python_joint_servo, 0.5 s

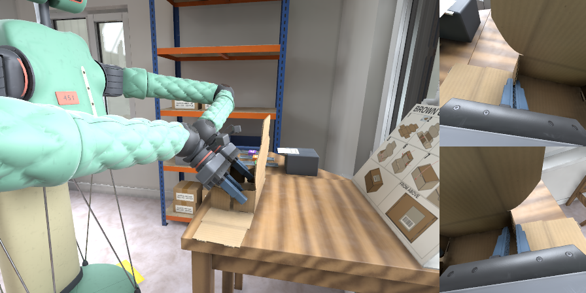R joints 84 44 -102 128 25 -80 96, 721 -111 844, 76 -1 -65, -2 -100 0, 14. L joints 83 41 -103 127 23 -80 96, 716 76 832, 77 -4 -64, -5 -100 0, 3. Torso joints 589. Base. Camera 802 -664 1110, -24 94 -24, 97 25 1
right.servo_j([1.458, 0.771, -1.786, 2.230, 0.441, -1.403, 1.671])
right.gripper.move(0.014)
left.servo_j([1.441, 0.718, -1.803, 2.220, 0.393, -1.390, 1.667])
left.gripper.move(0.003)
torso.move(0.589)
base.move(0.000, 0.000, 0.000)

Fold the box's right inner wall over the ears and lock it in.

right.servo_j([1.561, 0.838, -1.717, 2.237, 0.816, -1.390, 1.533])
left.servo_j([1.441, 0.716, -1.802, 2.220, 0.395, -1.391, 1.666])
left.gripper.move(0.000)
